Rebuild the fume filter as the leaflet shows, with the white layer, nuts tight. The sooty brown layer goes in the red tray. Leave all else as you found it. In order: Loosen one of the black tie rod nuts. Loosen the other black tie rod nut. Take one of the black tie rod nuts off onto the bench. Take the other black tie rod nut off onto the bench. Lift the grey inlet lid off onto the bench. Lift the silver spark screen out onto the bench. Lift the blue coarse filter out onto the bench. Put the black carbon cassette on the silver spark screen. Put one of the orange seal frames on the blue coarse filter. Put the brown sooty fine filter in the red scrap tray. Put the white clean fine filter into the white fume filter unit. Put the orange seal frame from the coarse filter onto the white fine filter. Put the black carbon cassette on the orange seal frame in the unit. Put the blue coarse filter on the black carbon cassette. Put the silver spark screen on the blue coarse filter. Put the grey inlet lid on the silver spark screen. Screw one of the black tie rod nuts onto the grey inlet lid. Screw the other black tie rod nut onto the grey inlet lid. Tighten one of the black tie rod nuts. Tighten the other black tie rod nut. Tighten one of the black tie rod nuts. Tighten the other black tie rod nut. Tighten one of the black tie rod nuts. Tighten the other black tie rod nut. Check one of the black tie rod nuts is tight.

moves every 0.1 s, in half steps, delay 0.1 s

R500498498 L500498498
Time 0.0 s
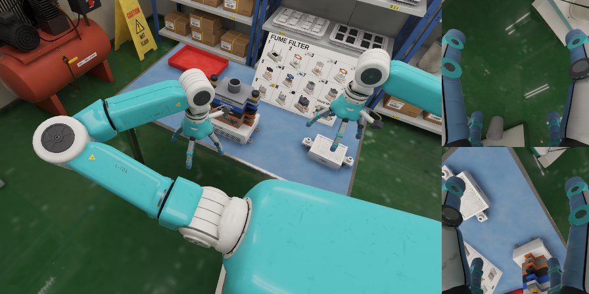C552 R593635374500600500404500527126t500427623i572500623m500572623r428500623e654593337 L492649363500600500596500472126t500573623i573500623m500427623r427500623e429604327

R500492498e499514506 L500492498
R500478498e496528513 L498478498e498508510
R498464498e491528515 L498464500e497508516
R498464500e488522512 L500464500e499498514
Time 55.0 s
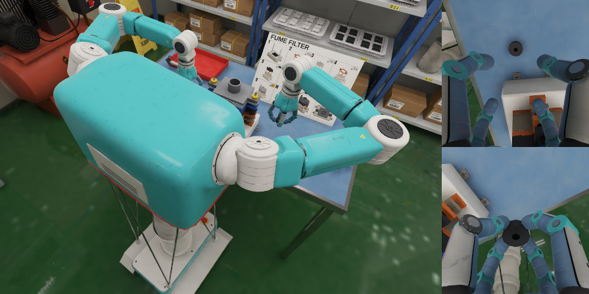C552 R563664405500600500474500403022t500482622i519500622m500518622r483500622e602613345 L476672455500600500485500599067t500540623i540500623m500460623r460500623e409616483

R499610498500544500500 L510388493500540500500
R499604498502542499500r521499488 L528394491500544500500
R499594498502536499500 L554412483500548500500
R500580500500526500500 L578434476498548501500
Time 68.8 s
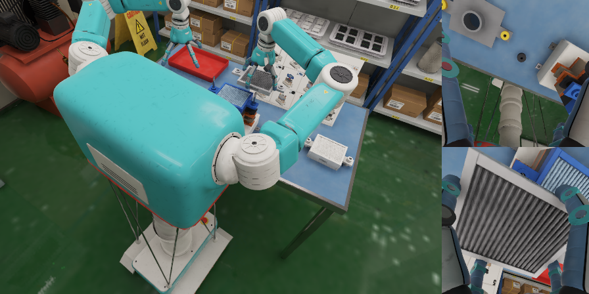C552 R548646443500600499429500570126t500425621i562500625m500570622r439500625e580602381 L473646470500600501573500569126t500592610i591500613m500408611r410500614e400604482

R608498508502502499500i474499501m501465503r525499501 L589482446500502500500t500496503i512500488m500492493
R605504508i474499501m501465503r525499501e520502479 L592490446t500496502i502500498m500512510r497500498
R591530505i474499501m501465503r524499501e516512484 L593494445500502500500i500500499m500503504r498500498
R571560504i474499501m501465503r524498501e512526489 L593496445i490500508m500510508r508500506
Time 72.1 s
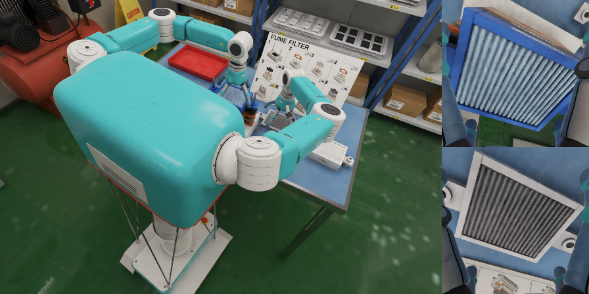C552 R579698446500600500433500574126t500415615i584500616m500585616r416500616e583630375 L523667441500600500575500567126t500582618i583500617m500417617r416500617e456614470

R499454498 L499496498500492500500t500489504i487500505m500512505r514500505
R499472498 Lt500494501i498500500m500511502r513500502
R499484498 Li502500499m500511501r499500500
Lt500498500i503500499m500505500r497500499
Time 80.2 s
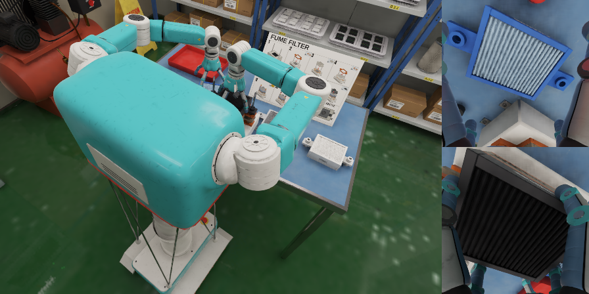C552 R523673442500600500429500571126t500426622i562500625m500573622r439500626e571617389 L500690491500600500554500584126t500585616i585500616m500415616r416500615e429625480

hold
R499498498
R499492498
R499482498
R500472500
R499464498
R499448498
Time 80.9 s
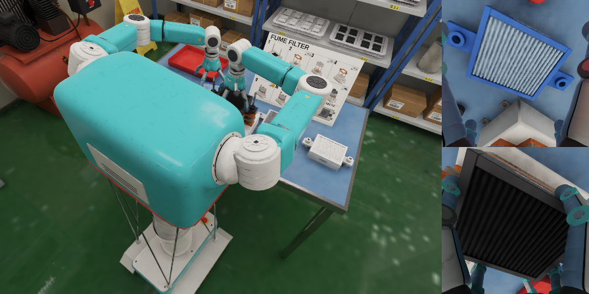C552 R523671442500600500429500571126t500425621i562500625m500572622r439500626e572616389 L500690491500600500554500584126t500585616i585500616m500415616r416500615e429625480

R499434498e502462499
R499426498e500454500
R499424498
R499426498
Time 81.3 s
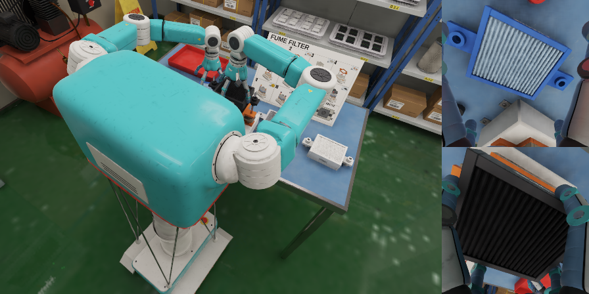C552 R523659442500600500429500571126t500425621i562500625m500572622r439500626e572608389 L500690491500600500554500584126t500585616i585500616m500415616r416500615e429625480

R499428498
R498446497
R499464498
R499482498
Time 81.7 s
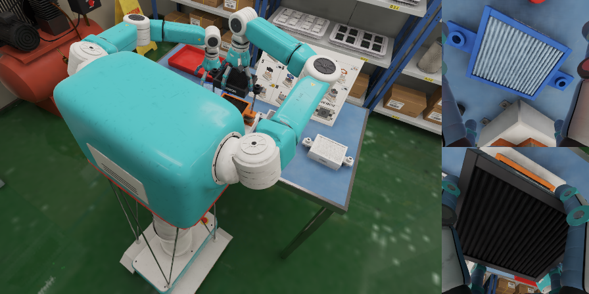C552 R523646442500600500429500571126t500425621i562500625m500572622r439500626e571601389 L500690491500600500554500584126t500585616i585500616m500415616r416500615e429625480

R499492498
hold
hold
R512496499t500517505i476499502m500474506r523499502 L499486498
R530496501 L499472498500502500500
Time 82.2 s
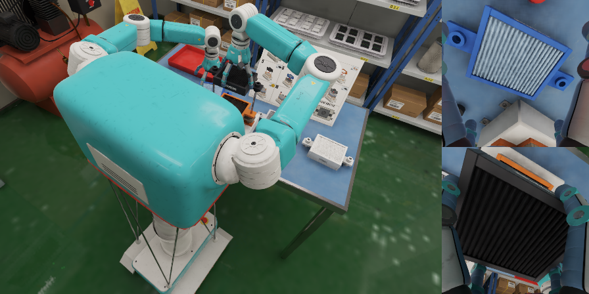C552 R523644442500600500429500571126t500425621i562500625m500572622r439500626e571600389 L500690491500600500554500584126t500585616i585500616m500415616r416500615e429625480

R558496504 L501446497502506499500
R584496505 L501426497500508500500
R602494507 L501406497500508500500
R611496506 L499396496500508500500
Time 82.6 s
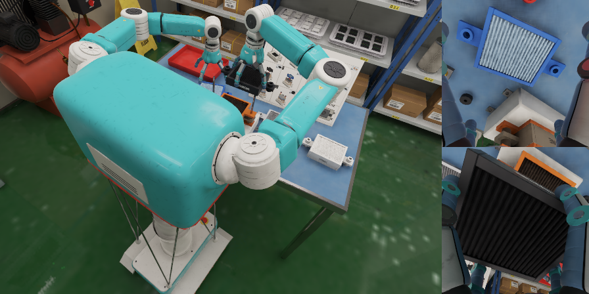C552 R538644443500600500429500571126t500425622i562500625m500572622r439500626e576601385 L500678491500600500557500582126t500585616i585500616m500415616r416500615e428620481

R614496507 L500392490500510500500
R615496508e528496471 L506396481500510500500
R612500508502500499500e523498474 L516408460500512500500
R607512507e520506479 L526422439498512501500
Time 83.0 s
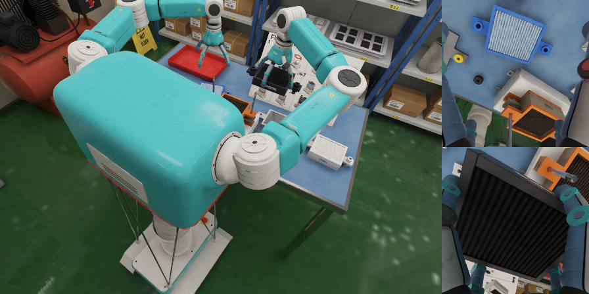C552 R563644445500600499429500571126t500425622i562500625m500572622r439500626e584601378 L501656489500600501563499578126t500585616i585500616m500415616r416500615e428609481

R584548505e514524488 L535448420498510501500
R557580505 L541468411500508500500
R527602501 L542490406500508500500
R507606500 L543492404500508500500
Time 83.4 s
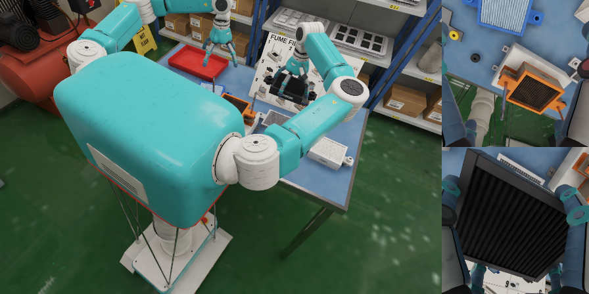C552 R579657446500600500429500571126t500425622i562500625m500572622r439500626e587606374 L509646472500600500568500573126t500585616i585500616m500415616r416500615e436603479

R496612498 L544498402500508500500
R496610498 L542498403500508500500
R499600498 L539498412500506500500
R499588498 L534498426500506500500
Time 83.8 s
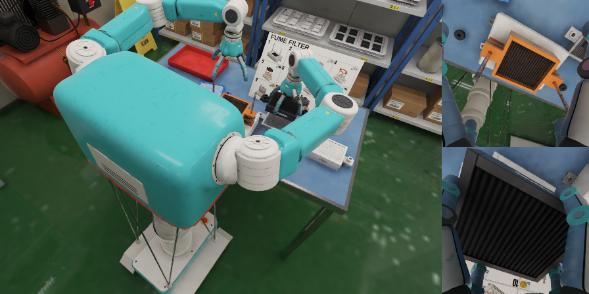C552 R579682446500600500429500571126t500425622i562500625m500572622r439500626e586620374 L518646451500600500573500569126t500585616i585500616m500415616r416500615e448603474

R497568499e489530505 L523498445
R497552499i476499502m501474506r523499502 L513496467
R497532499i476499502m501474506r523499502 L504496485
R498520497i476499502m501474506r523499502
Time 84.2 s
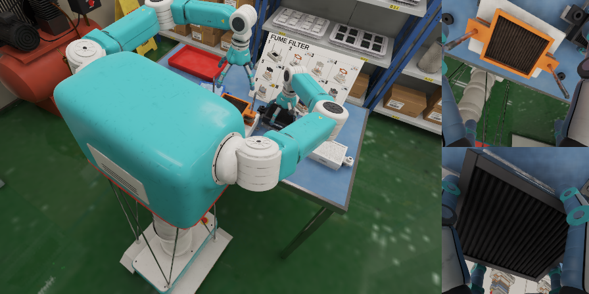C552 R579696446500600500429500571126t500425622i562500625m500572622r439500626e584627375 L523646442500600500574500567126t500585616i585500616m500415616r416500615e456602469

Ri476499502m501474506r523499502 L498498497500502500500
R499498498i476499502m501474506r523499502
Ri476499502m501474506r523499502
Ri476499502m501474506r523499502
R499498498t500513504i482499502m501480505r517499502 L499500498
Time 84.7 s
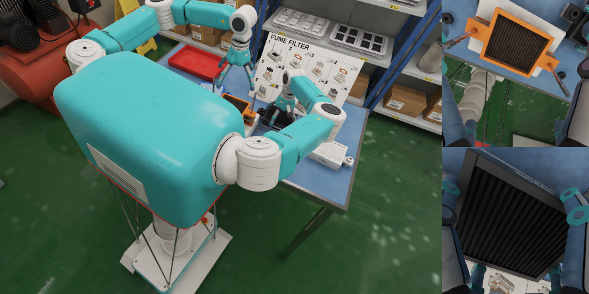C552 R579698446500600500429500571126t500425622i562500625m500572622r439500626e583629375 L523646441500600500575500567126t500585616i585500616m500415616r416500615e456602469

Rt500504501i494500501m500493502r506500501 L499508498
Rt500499500i501500500m500501500r499500500 L499520498
Rt500498500i502500500m500502500r498500500 L500542500
Rt500497500i503500501m500503500r497500501 L500564500
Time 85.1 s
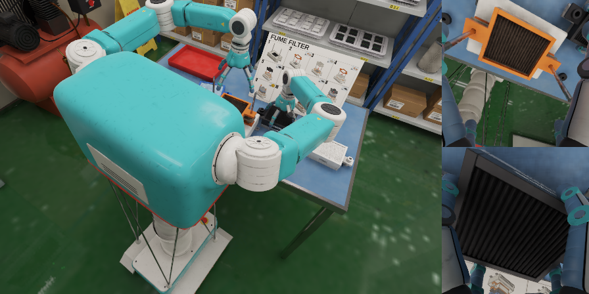C552 R579699446500600500429500571126t500423621i564500625m500575622r437500625e583629375 L523650441500600500575500567126t500585616i585500616m500415616r416500615e456603470

Rt500497499i504500500m500503499r496500500 L499578498
R500496500500502500500t500492494i515500493m500510493r485500493 L499582498
R500486500500506500500t500492493i516500491r484500491 L500576500
R499474498500508500500t500495496i514500492m500506496r485500492 L500564500
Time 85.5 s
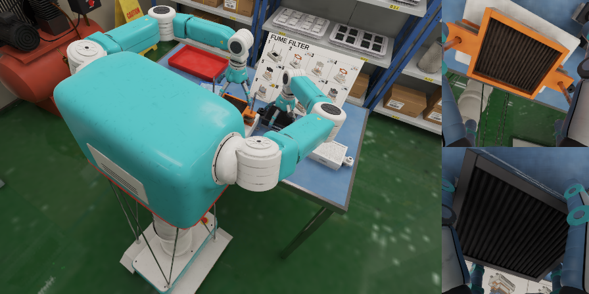C552 R579698446500600500430500571126t500417618i573500623m500581619r428500623e583629375 L523667441500600500575500566126t500585616i585500616m500415616r416500615e456612470

R499458498500506500500t500499500r491500495 L499550498
R501444494500504500500t500505504i500500501m500496503r499500500 L497542499
R516434481t500500499i505500497m500502498r496500497 L498532501
R535430466i504500497m500502498r496500497 L499522498t500496503i497500503m500504503r502500502
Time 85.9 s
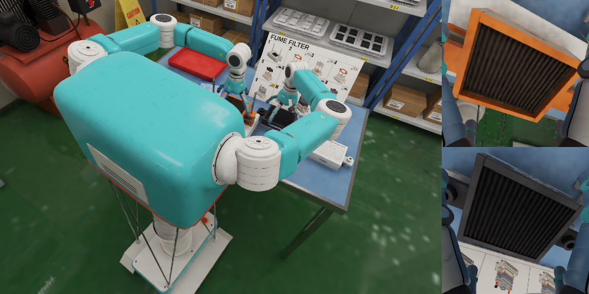C552 R579689445500600500433500574126t500416617i582500618m500584617r418500618e585625375 L523678441500600500575500566126t500585616i585500616m500415616r416500615e456619470

R554440448 L501510497500494500500t500488507i489500507m500512507r510500506
R568456436 L499502498500490500500t500488507i488500507m500512507r510500507
R573472430500502500500e543478432 L499498498t500489505i486500505m500513505r511500506
R575480429 Lt500493502i487500503m500512502r511500504
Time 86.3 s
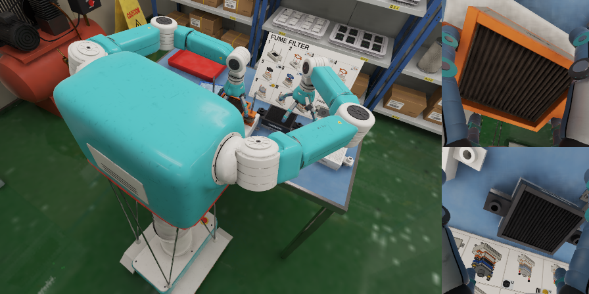C552 R592678434500600500433500574126t500414614i586500614m500586614r414500615e594619364 L523681441500600500572500570126t500574622i576500621m500425622r422500620e456621469

R575488429500502500500 Lt500494501i502500500m500511501r513500503
R577496428 Lt500496500m500505500r499500500
R578504429500504500500 Lt500496500r497500499
R574508432500506500500 Lt500493500i501500500m500499500
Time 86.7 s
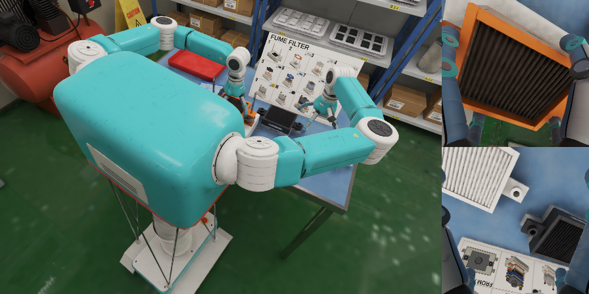C552 R608677418500600500434500575126t500414614i586500614m500586614r413500614e601616349 L523680441500600500572500569117t500566624i577500621m500435623r425500621e456621469

R568510436500506500500 Lt500500501i491500503m500507501r513500504
R559510445500504500500 Lt500495502i480500506m500518502r524500506
R542508462500504500500e505494472 Lt500487503i470500507m500529502r534500506
R525504476 Lt500484502i468500506m500530501r535500505
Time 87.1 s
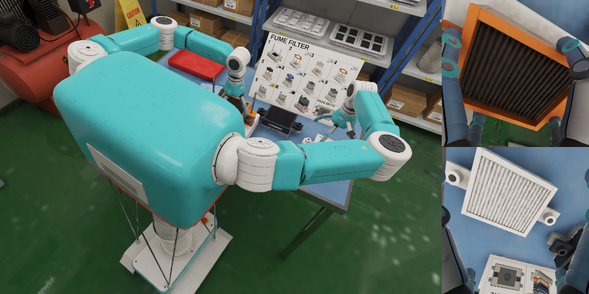C552 R621679405500600500437500578126t500414614i586500614m500586614r413500614e603617337 L523680441500600500572500569112t500563625i574500622m500438623r427500622e456621469

R511500488 Lt500486502r535500505
hold
hold
R498498501
L498490501
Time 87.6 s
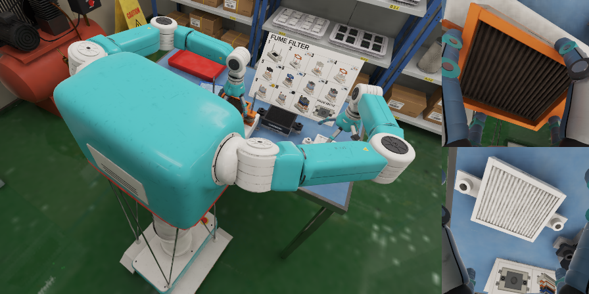C552 R624680403500600500438500578126t500414614i586500614m500586614r413500614e604616335 L523680441500600500572500570110t500562625i573500623m500438624r428500622e456621469

L498480501
L500470500
L500462500
L500446500
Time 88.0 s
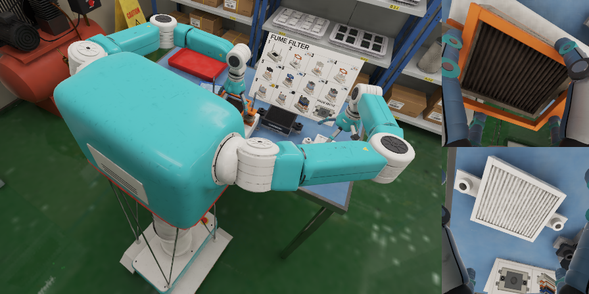C552 R624680403500600500438500578126t500414614i586500614m500586614r413500614e604616335 L523676441500600500572500570110t500562625i573500623m500438624r428500622e456619470

L500432500
L500422500
L499420498
L499418498
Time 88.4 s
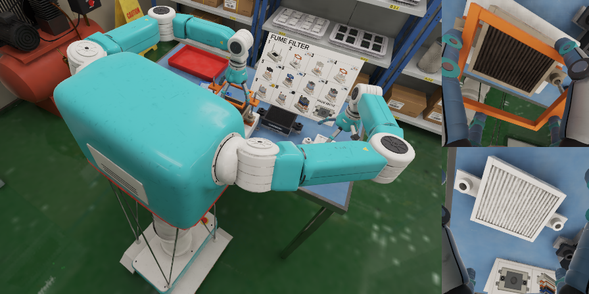C552 R624680403500600500438500578126t500414614i586500614m500586614r413500614e604616335 L523663441500600500572500570110t500562625i573500623m500438624r428500622e456612470

L499424498
L499442498
L499462498
L499480498
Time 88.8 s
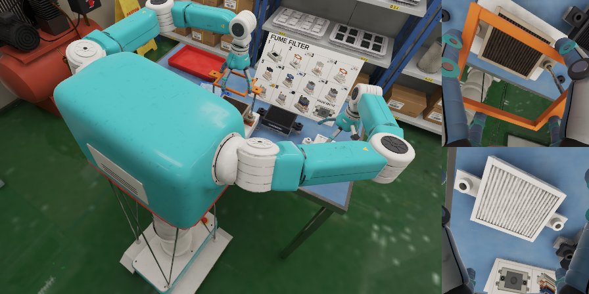C552 R624680403500600500438500578126t500414614i586500614m500586614r413500614e604616335 L523650441500600500572500570110t500562625i573500623m500439624r428500622e456604470

hold
hold
hold
L492498510
L485498525500498500500
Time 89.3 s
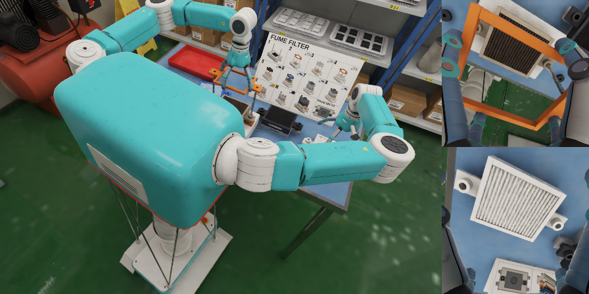C552 R624680404500600500438500578126t500414614i586500614m500586614r413500614e604616335 L523648441500600500572500570110t500562625i573500623m500439624r428500622e456603469

L474496550500496500500
L463496574500496500500
L456496591500494500500
L452498599500494500500
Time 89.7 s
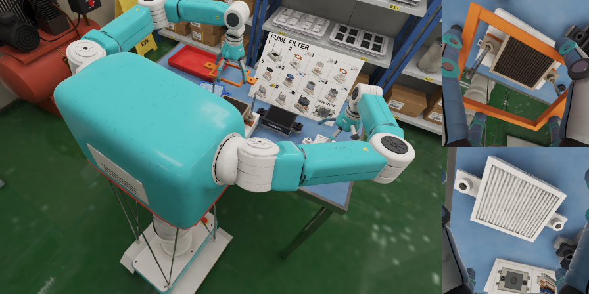C552 R624680404500600500438500578126t500414614i586500614m500586614r413500614e604616335 L517648454499600500570501572110t500562625i573500623m500439624r428500622e449603474

L449496603502494499500
L450498600502492499500
L450502600500492500500
L454516595500492500500
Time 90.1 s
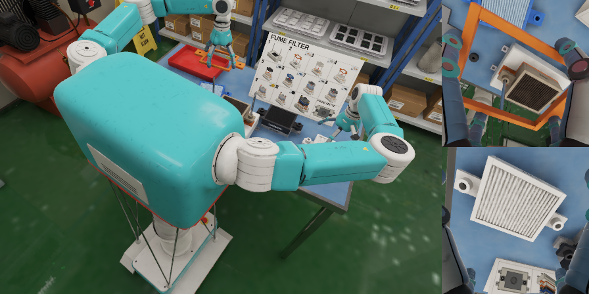C552 R624680404500600500438500578126t500414614i586500614m500586614r413500614e604616335 L507648476500600500566500575110t500562625i573500623m500439624r428500622e436604479

L463546577500490500500
L475580551500488500500
L487600523502488499500
L496608505502488499500
